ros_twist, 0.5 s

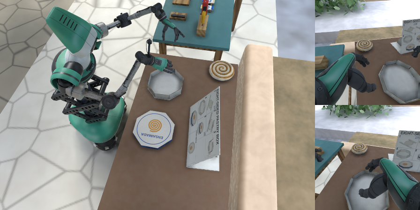R 648 60 235, 0 57 -82, 99 -9 -6, 65, tips 15 7 124, 24 87 126, 6 86 125, -16 126 108, -35 113 92. L 648 282 235, 1 -57 -82, -99 -10 6, 64, tips 15 -7 125, 23 -87 126, 7 -86 125, -17 -145 97, -38 -123 85. Base. Camera 869 -960 1405, -14 51 -85, 98 20 -5

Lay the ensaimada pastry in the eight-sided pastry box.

right_twist: {linear: {x: 0.000, y: 0.000, z: 0.000}, angular: {x: 0.00, y: 0.00, z: 0.00}}
right_gripper: {position: 0.065}
right_thumb: {thumb_x: 0.000, thumb_y: 0.000, thumb_z: 0.000}
right_index: {index_x: 0.000, index_y: 0.000, index_z: 0.000}
right_middle: {middle_x: 0.000, middle_y: 0.000, middle_z: 0.000}
right_ring: {ring_x: -0.002, ring_y: 0.019, ring_z: -0.009}
right_little: {little_x: -0.004, little_y: 0.012, little_z: -0.009}
left_twist: {linear: {x: 0.000, y: 0.000, z: 0.000}, angular: {x: 0.00, y: 0.00, z: 0.00}}
left_gripper: {position: 0.064}
left_thumb: {thumb_x: 0.000, thumb_y: 0.000, thumb_z: 0.000}
left_index: {index_x: 0.000, index_y: 0.000, index_z: 0.000}
left_middle: {middle_x: 0.000, middle_y: 0.000, middle_z: 0.000}
left_ring: {ring_x: 0.000, ring_y: 0.000, ring_z: 0.000}
left_little: {little_x: 0.000, little_y: 0.000, little_z: 0.000}
cmd_vel: {linear: {x: 0.049, y: 0.004}, angular: {z: 0.007}}
